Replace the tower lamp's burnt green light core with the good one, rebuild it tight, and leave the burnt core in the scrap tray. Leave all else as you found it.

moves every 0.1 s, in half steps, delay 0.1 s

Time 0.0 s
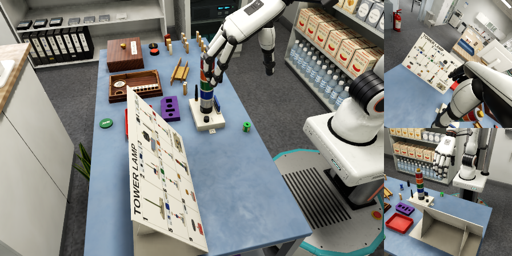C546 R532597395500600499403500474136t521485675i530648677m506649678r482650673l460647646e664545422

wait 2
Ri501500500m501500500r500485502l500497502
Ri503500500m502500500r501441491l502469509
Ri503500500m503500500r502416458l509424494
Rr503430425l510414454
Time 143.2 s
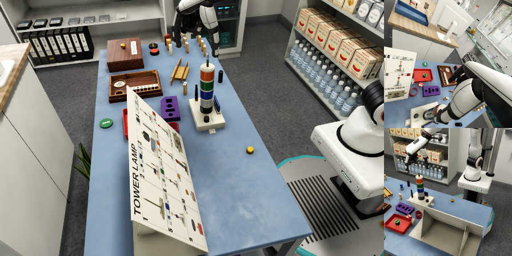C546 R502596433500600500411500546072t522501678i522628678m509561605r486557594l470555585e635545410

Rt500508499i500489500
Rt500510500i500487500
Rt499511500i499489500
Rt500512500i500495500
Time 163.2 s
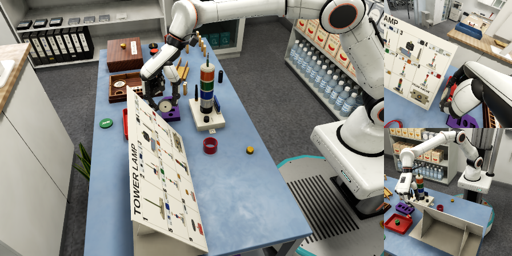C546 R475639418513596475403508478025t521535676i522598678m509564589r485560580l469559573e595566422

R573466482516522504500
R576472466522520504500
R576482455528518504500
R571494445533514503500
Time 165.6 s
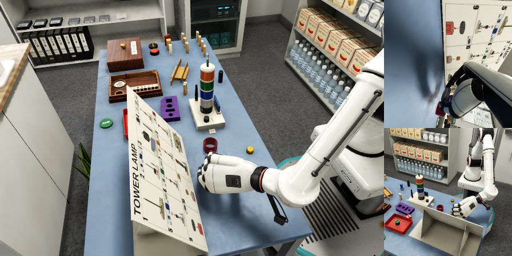C546 R515669372485556582402500482025t521535676i522598678m509564589r485560580l469559573e615559376

Rt502509499r500501499
hold
hold
hold
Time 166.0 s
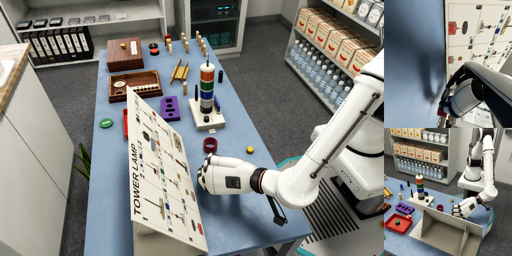C546 R515670372484556581402500482024t522535677i522598678m509564589r486561580l469559572e614559376

hold
hold
R501498503
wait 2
R501498503
Rt500508498
R501502503
R501506503
R502510501
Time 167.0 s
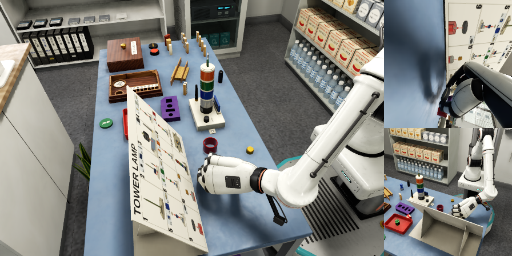C546 R515670372485556581402500482024t522535676i522598678m509564589r486561580l469559572e614559376

R502508501
R503506499
R503504499
R503504499
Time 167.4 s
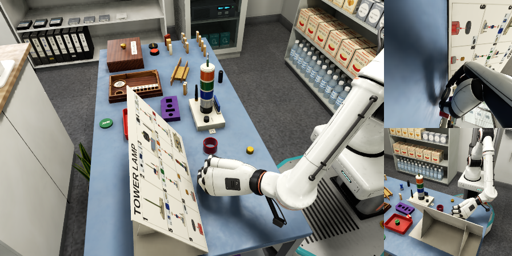C546 R515672372485556581402500482024t522535676i522598678m509564589r486561580l469559572e613560375

R503504499
hold
hold
R501500503
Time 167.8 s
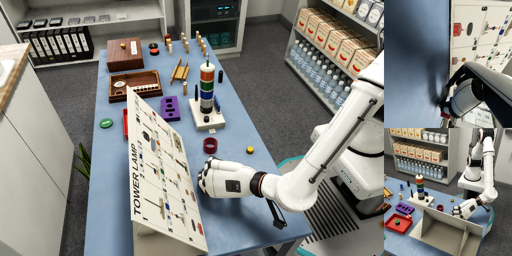C546 R515673371484556581402500482024t521535676i522598678m509564589r486561580l469559572e613560374

hold
hold
R501500503
hold
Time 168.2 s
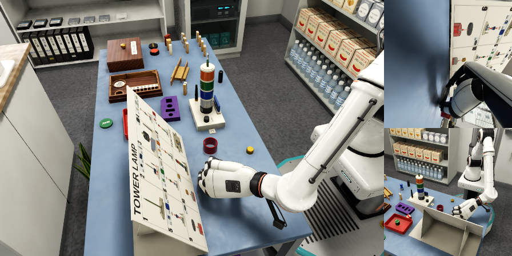C546 R515673371484556581402500482024t521535676i522598678m509564589r486561580l469559572e613560374

R501500503
hold
R501500503
hold
Rt501506499i500494499
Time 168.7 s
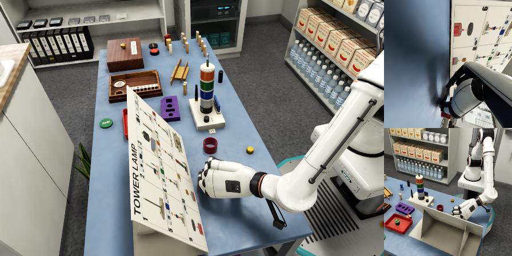C546 R515674371485556581402500482024t520535676i522598678m509564589r486561580l469559572e613560374

Rt500502500i500498500
R501498503t500499500i500501500
Rt500499500
Rt501498500i501502500
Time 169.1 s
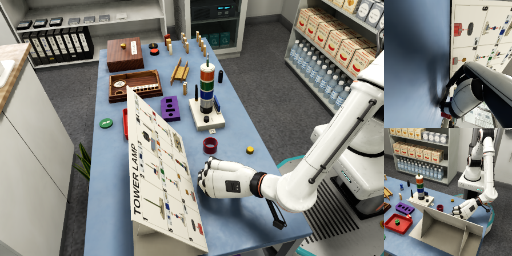C546 R515674371485556581402500482027t520534676i521600678m509564589r486561580l469559572e613560374

Rt500498500i500502500
R501492503t500493500i500506500m500499502r500499502l500499502
R501468503t501493500i500508500m500499508r500500505l500500504
R501444504497502501500i500505500m500497511r500498505l501497507
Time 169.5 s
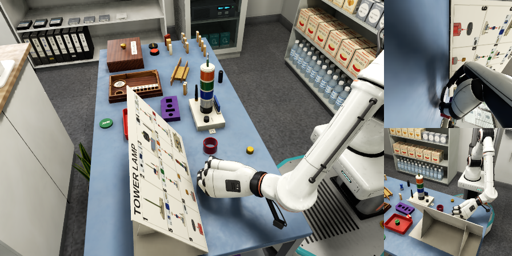C546 R515671371484556581402500482035t520528676i522606678m509563592r486560582l468559574e614559375

R500432513489510502500i500501500m499498510r500497509l501499504
R496434522480518503500m499500507l501498506
R494444528473522503500m500501505r500501505l501499505
R496456528473522503500m500501503r500500503l501498504
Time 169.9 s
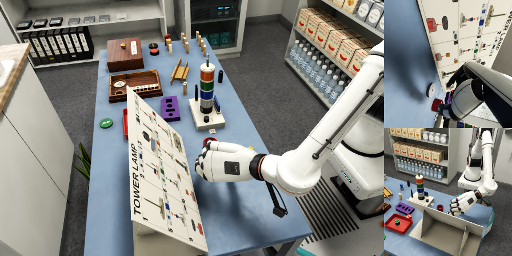C546 R515658375492567574400496493037t521526676i522607678m509562604r486558591l469556582e620553383

R499476519484512503500r500500503l500500502
R501490509496504501500r500499502l500500501
hold
hold
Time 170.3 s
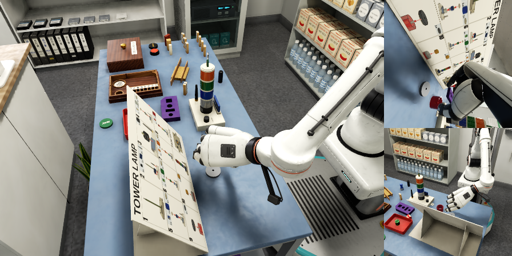C546 R515656377495572570400495499037t521526676i522607678m509562605r486557593l469556584e622552386

R499484515489510502500t500503500i500498500
R497468526475520504500t500509500i500492500
R496460535469524504500t500501500i500499500
R498460533469524504500t500504499i500496499m500500499r500500499l501500499
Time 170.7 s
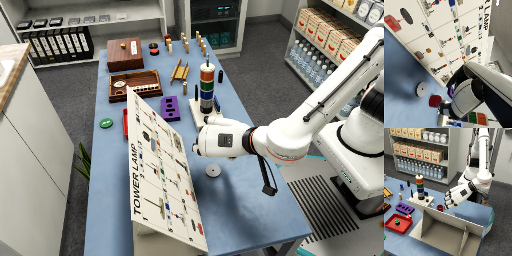C546 R515652380500579561401494509030t521531676i522603678m509562605r486557593l469556584e623551389

R498462533471524504500t500501500i500498500m500500501r500500501l501500501
R496462535473524505500t500504500i500496500
R493466536473524505500m500500501r500500501l500500501
R490466539473524505500t500503500i499496500
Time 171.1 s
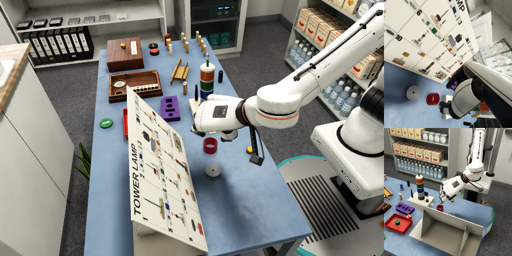C546 R514645386507591541404494529026t521533676i522601678m509562605r486557594l470556585e628548395

R485470541475526504500t500503500i499496500
R478474543475526504500t500503500i500496500
R465482549477526504500m500500499r500500499l501500499
R450486554479530505500t500500501i500498500m500501500l501500500
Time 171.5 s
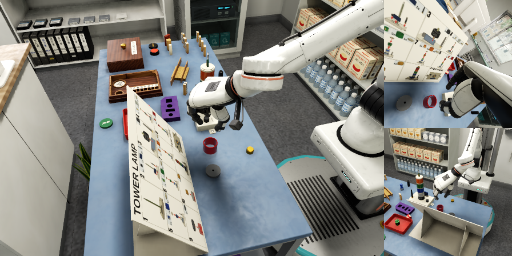C546 R510639393510597520412499547021t522536676i522597678m509562605r486557594l469556585e629547399

R436494560483530505500t500501500i500498500m500501500
R424500564488530504500t500505499i500494499m500500498r500500497l500500498
R417504565490530505500t500501500i499500500m500500501r500500501l500500501
R417506564489530507500r500500501l500500501
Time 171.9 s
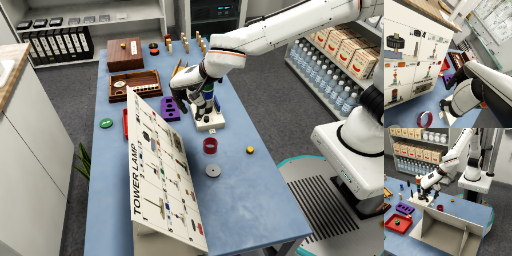C546 R492639407511599504427505568016t522539676i522593678m509562604r486557592l470556584e613553401

R419504564489530507500
R424504562489530507500
R440508553490528511500
R458514540490530516500
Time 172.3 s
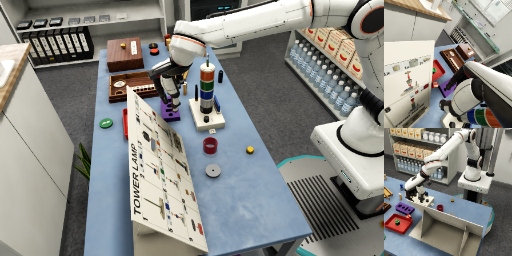C546 R476641420506600492444510582020t521538677i521596678m509562606r486557594l470556585e597563405

R473518526491530518500
R485520518492530521500
R493522512492530523500
R498522512492530523500
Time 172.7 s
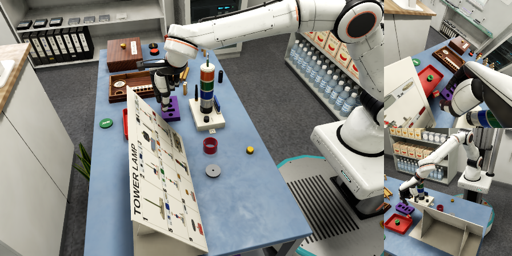C546 R470645424489598485464510593020t521537677i521596678m509562606r486557594l470556585e596564406

R498524510492528521500
R498526510492528521500
R498530510492528521500
R499534508493526519500
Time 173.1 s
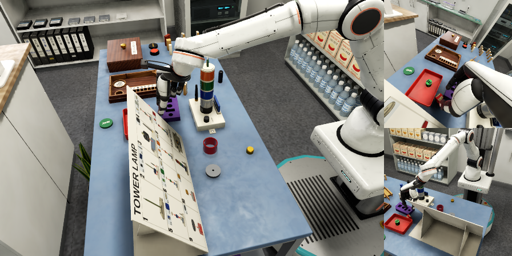C546 R468651427470594484483512598020t521537677i521596678m509562606r486557594l470556585e597563407

R501540504495518513500
R502538501
R503522499
hold
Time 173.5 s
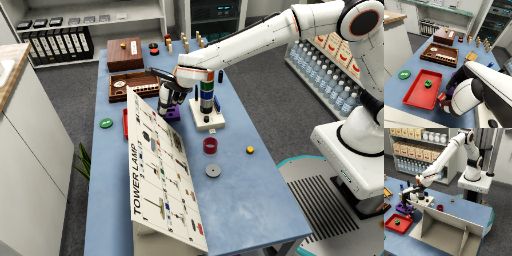C546 R468659427464592484490513599020t521537677i521596678m509562606r486557594l470556585e596564406

R502498501
hold
R500500500
R494510500504502499500
R487522500508502496500
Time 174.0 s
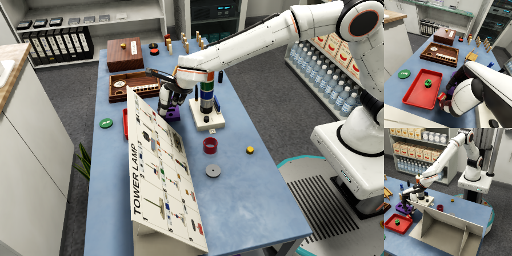C546 R467659427464592485490513599020t521537677i521596678m509562606r486557594l470556585e595565406

R487526500506500496500
R491522501505500498500
R496518501
R498518499
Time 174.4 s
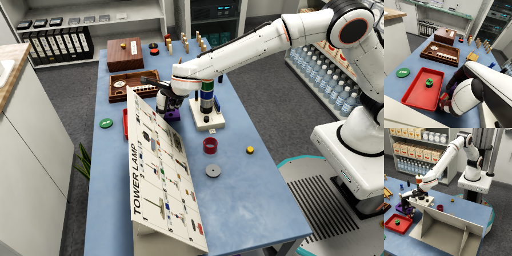C546 R465665428467594489491508599020t521537677i521596678m509562606r486557594l470556585e591569405

R500516500
R502516501500500500500
R502516501
R500514500
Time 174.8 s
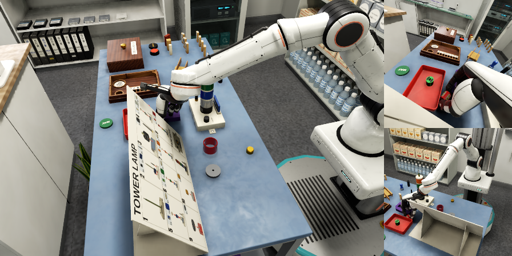C546 R464669428467594489491508599020t521537677i521596678m509562606r486557594l470556585e589570405

R500508500
hold
hold
hold
hold
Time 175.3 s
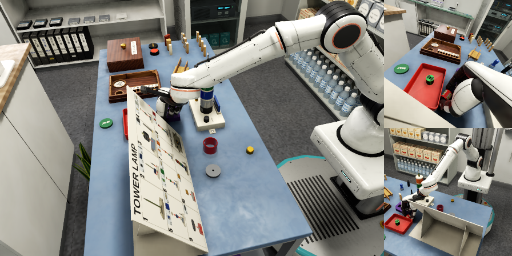C546 R464671428467594489491508599020t521537677i521596678m509562606r486557594l470556585e589571405

R503498499
hold
R503496499
hold
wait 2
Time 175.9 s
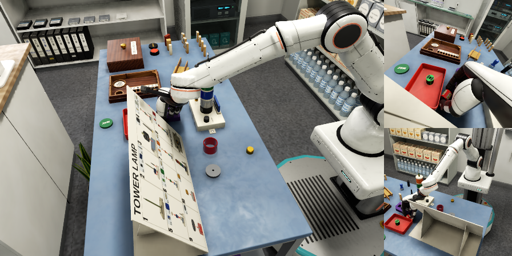C546 R464671427467594489491508599020t521537677i521596678m509562606r486557594l470556585e589570405

Rt500506500i500495500
Ri501495500m499500500
Rt500506500i501494500
Rt500501500i500499500
Rt500504499i500495499m500500499r500500499l500500499
